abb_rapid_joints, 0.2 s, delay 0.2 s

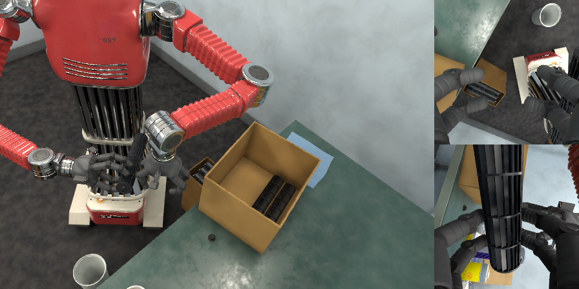R joints 46 24 -66 95 129 -25 -93, 477 149 153, 9 100 -1, -19 2 98, 37, tips 18 -31 146, 18 23 146, -18 23 146, -18 -30 146. L joints 88 51 -80 103 -93 95 -51, 513 257 166, -1 -1 -100, -24 -97 1, 58, tips 18 43 145, 18 -32 132, -18 -30 131, -18 29 131. Torso joints 383. Camera 991 291 959, -62 12 -77, 3 99 14
T_ROB_R: MoveAbsJ [46.5,23.7,-65.6,95.2,128.7,-25.0,-92.5], vmax, fine, tool0;
T_ROB_R: g_MoveTo 37.3;
T_ROB_R: Set_thumb [18.4,-30.6,146.1];
T_ROB_R: Set_index [18.4,22.7,146.0];
T_ROB_R: Set_middle [-18.4,23.3,145.6];
T_ROB_R: Set_ring [-18.4,-30.1,145.9];
T_ROB_L: MoveAbsJ [87.9,50.6,-79.9,103.3,-92.8,95.2,-51.5], vmax, fine, tool0;
T_ROB_L: g_MoveTo 58.5;
T_ROB_L: Set_thumb [18.4,42.8,144.6];
T_ROB_L: Set_index [18.4,-31.7,132.3];
T_ROB_L: Set_middle [-18.4,-29.5,131.0];
T_ROB_L: Set_ring [-18.4,29.2,131.2];
Set_torso [382.8];

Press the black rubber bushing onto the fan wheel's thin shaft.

T_ROB_R: MoveAbsJ [43.9,22.6,-62.0,95.1,123.3,-27.2,-106.2], vmax, fine, tool0;
T_ROB_R: g_MoveTo 22.5;
T_ROB_R: Set_thumb [18.4,1.6,133.5];
T_ROB_R: Set_index [18.4,-17.2,124.3];
T_ROB_R: Set_middle [-18.4,-16.7,124.0];
T_ROB_R: Set_ring [-18.4,11.9,127.0];
T_ROB_L: MoveAbsJ [85.4,47.9,-81.4,88.1,-96.3,91.3,-66.6], vmax, fine, tool0;
T_ROB_L: g_MoveTo 37.7;
T_ROB_L: Set_thumb [18.5,27.6,130.5];
T_ROB_L: Set_index [18.4,-24.1,130.8];
T_ROB_L: Set_middle [-18.4,-24.8,130.6];
T_ROB_L: Set_ring [-18.4,24.5,130.9];
